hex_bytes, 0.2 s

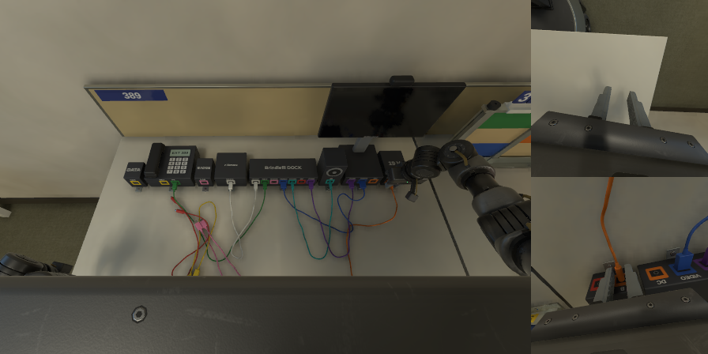R 463 786 421, 1 98 18, -100 1 -1, 19. L -530 753 78, 0 100 0, -98 0 17, 30. Base. Head 0 60. Camera 829, 0 87 50, 100 0 0

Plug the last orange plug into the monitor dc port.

88885D6D27C77FF73CC73800800800800800800BAB800800800800800
